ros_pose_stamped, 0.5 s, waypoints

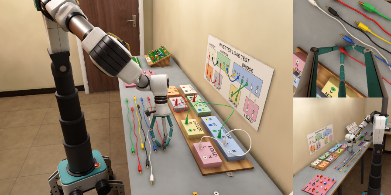R 328 -503 15, -10 -29 -95, 31 90 -31, 22, tips 0 -17 199, 15 8 199, -15 9 199. Base. Camera -107 -1194 703, 40 79 -47, 89 -46 -2
pose: {position: {x: 0.3282, y: -0.5025, z: 0.0147}, orientation: {x: -0.165, y: -0.974, z: 0.155, w: 0.025}}
gripper: {position: 0.0216}
thumb: {thumb_x: 0.0000, thumb_y: -0.0171, thumb_z: 0.1992}
index: {index_x: 0.0151, index_y: 0.0085, index_z: 0.1993}
middle: {middle_x: -0.0148, middle_y: 0.0087, middle_z: 0.1992}
base: {forward: 0.0000, left: 0.0000, turn_left: 0.000}

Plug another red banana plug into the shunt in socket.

pose: {position: {x: 0.3266, y: -0.5060, z: 0.0113}, orientation: {x: -0.164, y: -0.973, z: 0.159, w: 0.028}}
gripper: {position: 0.0217}
thumb: {thumb_x: 0.0000, thumb_y: -0.0194, thumb_z: 0.1996}
index: {index_x: 0.0130, index_y: 0.0076, index_z: 0.1992}
middle: {middle_x: -0.0137, middle_y: 0.0077, middle_z: 0.1992}
base: {forward: 0.0000, left: -0.0001, turn_left: 0.000}
